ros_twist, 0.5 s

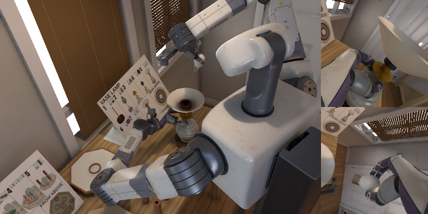R 448 -168 446, -20 -57 -80, 96 -29 -4, 36, tips 15 20 124, 24 71 125, 6 70 125, -10 43 56, -22 42 51. L 453 -93 157, -60 -73 -31, -77 64 -1, 36, tips 15 -21 124, 24 -70 126, 6 -73 126, -10 -43 56, -22 -42 51. Base. Camera -247 485 1066, 62 -40 -67, -61 -79 -9

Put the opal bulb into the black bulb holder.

right_twist: {linear: {x: 0.002, y: 0.113, z: -0.132}, angular: {x: -0.37, y: -0.01, z: 0.55}}
right_gripper: {position: 0.021}
right_thumb: {thumb_x: 0.000, thumb_y: 0.000, thumb_z: 0.000}
right_index: {index_x: 0.000, index_y: 0.000, index_z: 0.000}
right_middle: {middle_x: 0.000, middle_y: 0.000, middle_z: 0.000}
right_ring: {ring_x: 0.000, ring_y: 0.000, ring_z: 0.000}
right_little: {little_x: 0.000, little_y: 0.000, little_z: 0.000}
left_twist: {linear: {x: 0.000, y: 0.000, z: 0.000}, angular: {x: 0.00, y: 0.00, z: 0.00}}
left_gripper: {position: 0.021}
left_thumb: {thumb_x: 0.000, thumb_y: 0.000, thumb_z: 0.000}
left_index: {index_x: 0.000, index_y: 0.000, index_z: 0.000}
left_middle: {middle_x: 0.000, middle_y: 0.000, middle_z: 0.000}
left_ring: {ring_x: 0.000, ring_y: 0.000, ring_z: 0.000}
left_little: {little_x: 0.000, little_y: 0.000, little_z: 0.000}
cmd_vel: {linear: {x: 0.000, y: 0.000}, angular: {z: 0.000}}
